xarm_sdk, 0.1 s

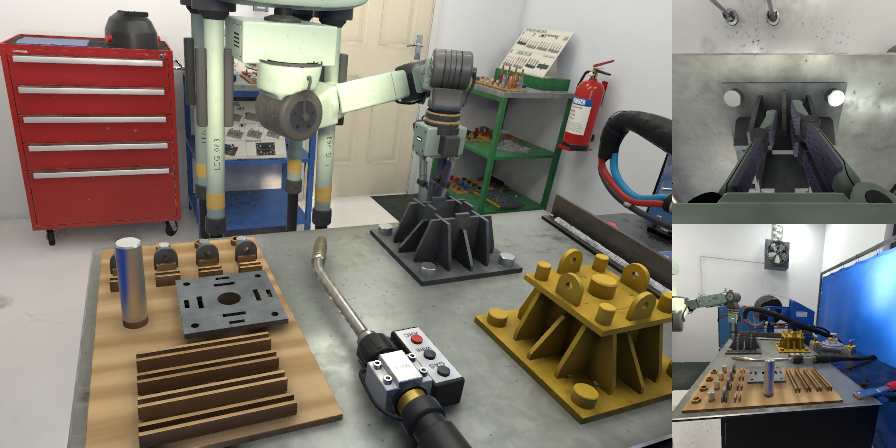R 480 219 92, 0 0 -100, 2 100 0, 17. Base. Camera 1265 -314 432, -84 36 -40, 36 93 8
arm.set_servo_cartesian([479.7, 218.9, 92.2, 179.8, -0.2, 179.1])
arm.set_gripper_position(120)
base.move(0.0, 0.0, 0.0)

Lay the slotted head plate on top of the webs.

arm.set_servo_cartesian([484.3, 211.2, 140.7, 179.9, -0.2, 178.6])
